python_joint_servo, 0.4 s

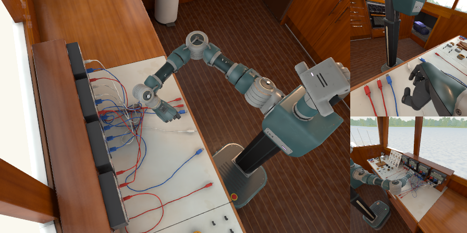R joints 102 86 -114 94 -56 100 93, 313 -406 902, -36 -11 -93, -22 98 -3, 11, tips 17 28 106, 17 66 108, 6 43 74, -10 40 66, -21 39 59. Torso joints 647. Base. Camera 740 -7 1985, -35 -30 -89, -77 64 8
arm.servo_j([1.780, 1.494, -1.987, 1.637, -0.974, 1.752, 1.619])
arm.gripper.move(0.011)
arm.move_thumb(0.017, 0.028, 0.106)
arm.move_index(0.017, 0.066, 0.108)
arm.move_middle(0.006, 0.043, 0.074)
arm.move_ring(-0.010, 0.040, 0.066)
arm.move_little(-0.021, 0.039, 0.059)
torso.move(0.647)
base.move(0.000, 0.000, 0.000)

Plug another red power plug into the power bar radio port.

arm.servo_j([1.725, 1.707, -2.025, 1.429, -0.862, 1.762, 1.725])
arm.move_thumb(0.018, 0.029, 0.106)
arm.move_middle(0.006, 0.044, 0.073)
arm.move_ring(-0.010, 0.040, 0.065)
torso.move(0.644)
